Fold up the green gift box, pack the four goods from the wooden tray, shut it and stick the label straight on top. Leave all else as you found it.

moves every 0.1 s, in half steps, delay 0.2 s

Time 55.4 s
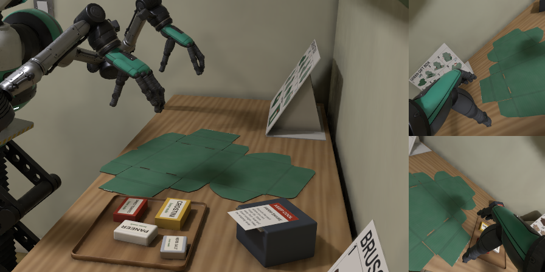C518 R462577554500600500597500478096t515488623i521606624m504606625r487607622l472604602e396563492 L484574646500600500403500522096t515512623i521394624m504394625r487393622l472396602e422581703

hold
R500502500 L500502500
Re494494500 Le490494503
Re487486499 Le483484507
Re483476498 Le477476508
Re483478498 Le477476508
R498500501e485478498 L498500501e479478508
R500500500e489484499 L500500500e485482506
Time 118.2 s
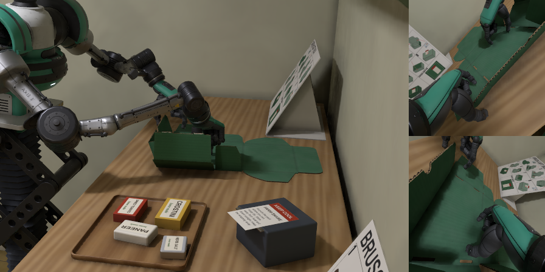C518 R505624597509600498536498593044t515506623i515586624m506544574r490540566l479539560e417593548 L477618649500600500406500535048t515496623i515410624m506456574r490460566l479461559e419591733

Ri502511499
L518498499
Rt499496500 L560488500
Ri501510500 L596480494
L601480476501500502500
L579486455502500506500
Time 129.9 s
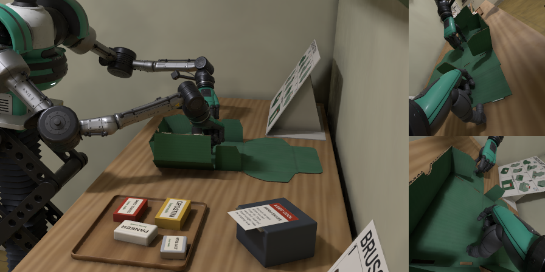C518 R504624597509600498535499593046t513505623i515588624m506544574r490540566l479539560e417593548 L502628670501600493492507599031t516485607i516422608m506456574r490460566l479461560e428586730

L503476489
L504470484
L502466479t500497498
Ri502490501 L503466472
L501468466
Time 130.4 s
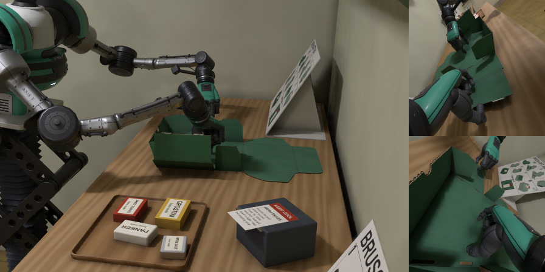C518 R505624597509600498535498593046t513505623i515588624m506544574r490540566l479539560e417593548 L502622669501600493492507599031t516485608i516422608m506456574r490460566l479461560e429584730

L502468462t500497498
Ri502491500 L500472456
L499478452t499497498
L499486451
Rt501510500 L500492448
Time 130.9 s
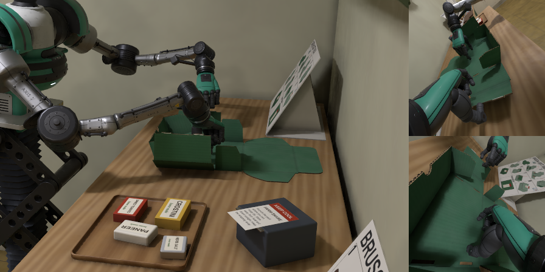C518 R504624597509600498536498593045t513506623i515588624m506544574r490540566l479539560e417593548 L502613663501600493492507599029t517484607i516422608m506456574r490460566l479461560e432583729

L500500448
L501504450t499501500
L500506454t499502500
L501506458e510502485
L502508468t500502500
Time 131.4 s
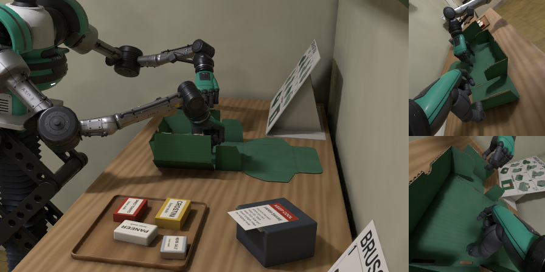C518 R505624597509600498536499593045t513507623i515589624m506544574r490540566l479539560e417593548 L501611652501600493492507599027t516481606i516422608m506456574r490460566l479461560e435584724

L502506479498502499500t500501500i500503500
Ri501490501 L501490498491508490500t501497499i500503499m500500499r500500499l500500499
L500478523487512483500t501495499i501504499m500500497r500500497l500500498
L505480563490508486500l500500497
L512496594495504495500t500496500i500503500m500500497
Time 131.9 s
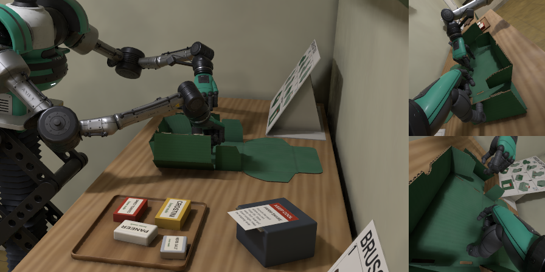C518 R505624597509600498536499593045t513507623i515589624m506544574r490540566l479539560e417593548 L500610645503600491494509599027t516483606i516425608m506456574r490460566l479461560e436585722

Ri501490500 L517526605t501496500r500499498
L515550593t500496500i500503500l501500499
L509560554t501496499i501503499m500500499
L506552513t500500501i500504501m500500504r500501504l500500503
L502540483t500498501i500504501
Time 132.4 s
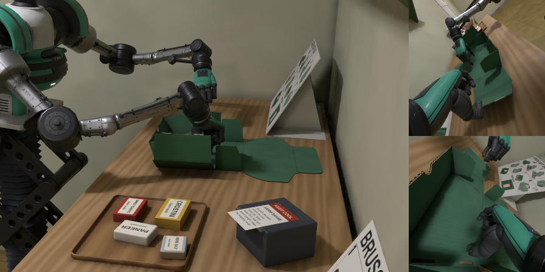C518 R504624597509600498536499593045t513507623i515589624m506544574r490540566l479539560e417593548 L501612666509598485499515599019t517476606i517429607m506456570r490459562l478461557e428583732

L502524470t500498501i500504501
L502506468t501497500i501504500
L501488466502500499500t501497500i501505500
Ri501490501 L499482465507502490500t501497500i501505500l501500500
L499484465514506482500t500499499i500502499m500500499r500499499l501500499
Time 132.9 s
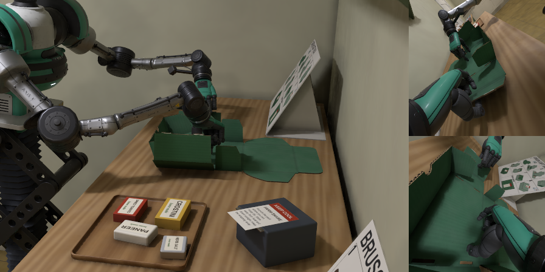C518 R504624597509600498535499594045t513506623i515589624m506544574r490540566l479539560e417593548 L501620664509599486499515599013t517473607i517434608m506456574r490460566l478461560e427586731

L499492475513504486500t501494496i501506496m500500497r500500497l501500498
L503496489t501492496i501506496l500500497
L504502501500500500500t501488495i502509495m500500497r500500497
L504502505t501487495i501508496m500500497r500500497l501500497
Lt502485493i502510496m500500497r500500497
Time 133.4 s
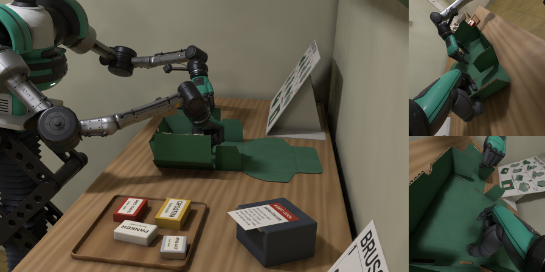C518 R504624597509600498535499594045t513507623i515589624m506544574r490540566l479539560e417593548 L500616658517598493502507600005t518469605i519442605m506456572r490460564l479461558e428585730

Lt502483492i501508498m500500497r500500497l501499498
Lt503483492i501507499m500500497r500499497l500500498
Li501508498l500500498
Lm500500497r500499497l500500498
Lt503483489r500499497l500499498
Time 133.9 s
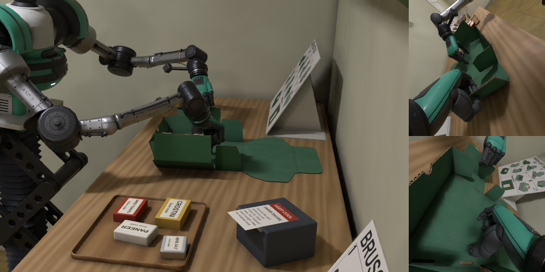C518 R504624597509600498535499594045t513506623i515589624m506544574r490540566l479539560e417593548 L500616659518598492503507600000t517465606i520450602m506455569r490459560l479460554e428585731

L507496494502500501500m500500497
L505482486506500500500m500500497l500499499
Ri502490500 L504466478510500499500
L503456474516498500500
L502452464519498501500
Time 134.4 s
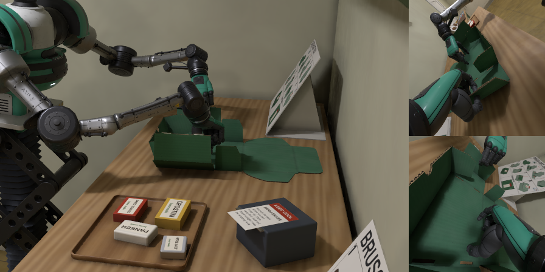C518 R504624597509600498535499594045t513506623i515589624m506544574r490540566l479539560e417593548 L500615659517598494503506600000t517465606i520451603m506454567r490458557l478459551e429584730

L501456452523500500500
Ri502490501 L500460442525500499500
L501468435525500499500i501507495m500501498r499499499l500499500
L500476432525500499500
L499486428525500499500m500501499
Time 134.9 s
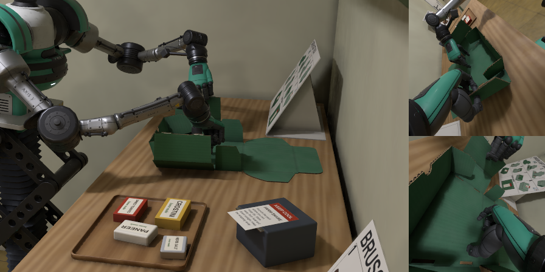C518 R504624597509600498536499593045t513506623i515589624m506544574r490540566l479539560e417593548 L499604651518598511503488599000t517465607i520452603m506453566r490458557l478459551e439580723

L498494426525498499500
L499504428525498499500
L501510444519498501500
L503512466
L506512500
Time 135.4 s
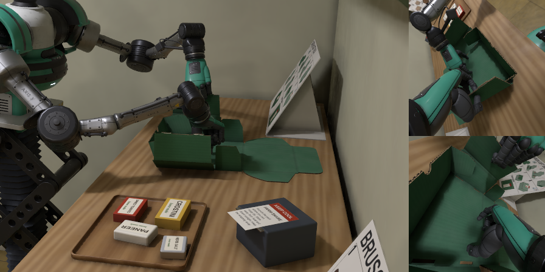C518 R504624597509600498536499593045t513507623i515589624m506544574r490540566l479539560e417593548 L498599635519593532502467594000t517465607i520451604m506451566r489457556l478458551e450575706

L511514532499500502500e492500529
L513520553
L513532554
L511536539t501491495i500504498m500501500
L509534516495500504500t500499500i500500499m500501500
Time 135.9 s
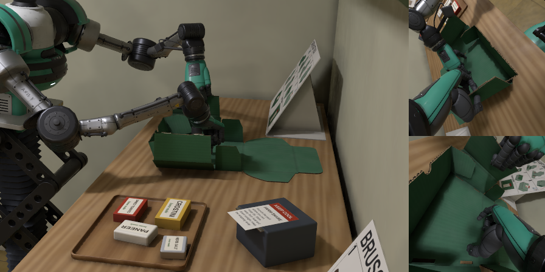C518 R504624597509600498536499593045t513507623i515590624m506544574r490540566l479539560e417593548 L498599635519591536502462593000t517465607i520451603m506451566r489457556l478458551e450574706

L508526498490500503500t500500499i499498500m500501500
L506518492t500500498i499497500
L506508492t500498498i500501500
L506506492t500498499i500499500r500500501
R498520499 L506490498490500501500t500505500i499492501m500501501r500501502l500501501
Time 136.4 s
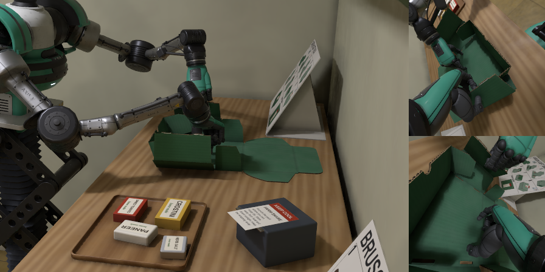C518 R505624597509600498536499593045t513507623i515589624m506544574r490540566l479539560e417593548 L498604641519592533503466594003t517468608i520450604m506451566r489457556l478458551e447576711

R491498507 L507460509471500502500t499510498i498483501m500504505r500502503l501502503
R476472527494502500500 L507430519455498504500t500505499i498490502m500504505r500502503l500501502
R452442551483508492500t501499500 L506414521449498504500t499505499i497491502m500503505r500501502l501503503
R447438554482508488500t501491500i499504500 L500428516459500501500t499503500i498495502m500501503r500500502l501501505
R465464532490506493500t500490500i498508499 L498462509t500502500i499495501m500501502r500500502
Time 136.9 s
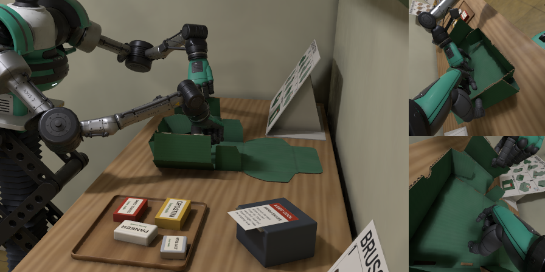C518 R503623599508600497536500593032t514515623i517581625m506544574r490540566l479539560e417593548 L500597641518597517503482598015t517475607i519436606m506455570r490459559l478460553e445577715

Rt501493500i498508499 Lt500499500r500500502
Lm500500501r500500502l500500502
R504502499t501498500i500502500 Lm500500501r500500502
Rt500499500i500501500 Lr500500502
Rt499499500 Lr500500502
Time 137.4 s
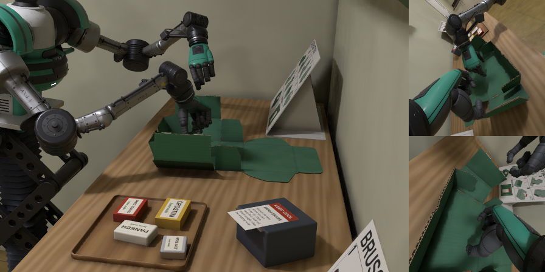C518 R496615605513598488541505591046t515505623i515588624m506544574r490540566l479539560e415594547 L500588643518598500503500600018t517476607i517431608m506456573r490459562l479461558e443577719

R496498501t500499500 L496498501r500500502
R496498501 L494500500
R496498501 L494500500r500501501
hold
hold
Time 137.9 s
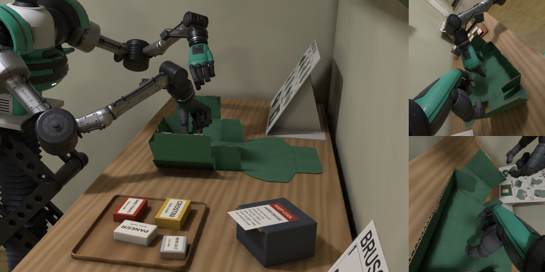C518 R496614606513598488540505591047t515504623i515589624m506544574r490540566l479539560e415594547 L499588643518598500503500600017t517476607i517430608m506456574r490459565l478461559e442577720

hold
Lt500501501i500499502m500500501
Lt501506509i500491511m499499512
Lt501518516i501478517m499487533
L498500501498500501500t501528515i503470513m499457546
Lt499529508i506475505m501443537
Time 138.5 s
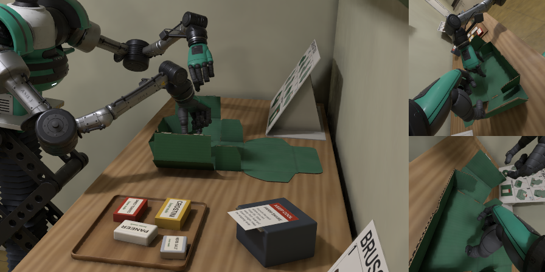C518 R496614606513598489540505591048t515504623i515589624m506544574r490540566l479539560e415594547 L499588643518598500503500600024t517479612i517424616m505456582r490460566l478461559e442577720

Lt499518501i503490500m501458516
Lt498507499i504496499m501477501
Lt498503499m501490499
hold
hold
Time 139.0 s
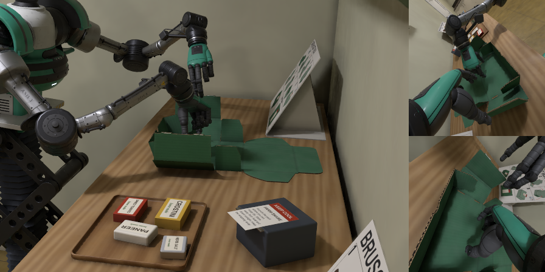C518 R496614606513598489540505591048t515504623i515589624m506544574r490540566l479539560e415594547 L499588643517598499503501600096t517510623i522396625m506401625r490460566l478461559e442577720

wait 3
Ri501502501m500500502
Rt500495501i503506502m499502518
Rt500489501i506513501m498522540
Rt500486500i506512500m499544545
Rt500489499i506507500m501554531
Ri503504499
